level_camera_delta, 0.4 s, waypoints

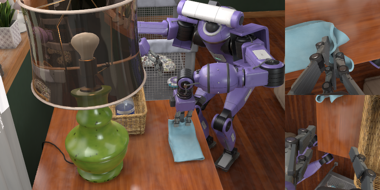R 24 769 1396, 44 89 -10, -88 45 13, 80. L 156 943 1250, -2 99 14, -12 -14 98, 2. Camera 1652, -1 54 84, 100 2 0

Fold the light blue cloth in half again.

R500500500 L506484435528500502502
